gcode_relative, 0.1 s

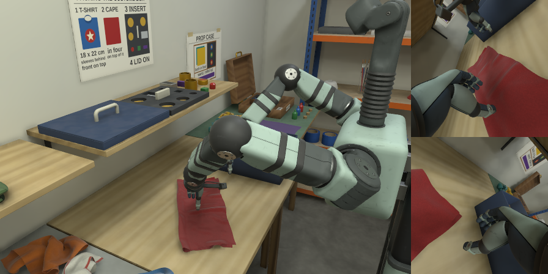R 526 -118 82, 0 0 -100, 61 -79 -1, 49, tips 12 8 105, 18 70 105, 3 70 105, -11 70 102. L 527 127 70, 4 -6 -100, -58 81 -7, 50, tips 13 -8 105, 17 -71 105, 3 -70 106, -11 -71 102. Base. Camera 56 915 693, 45 -81 -39, -88 -48 0

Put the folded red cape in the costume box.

T1 G91 G1 X-7.9 Y-0.3 Z0.6 A-0.1 B0.0 C-0.2 S50.1
T2 G91 G1 X10.9 Y-2.5 Z-0.9 A0.8 B0.3 C0.0 S50.2
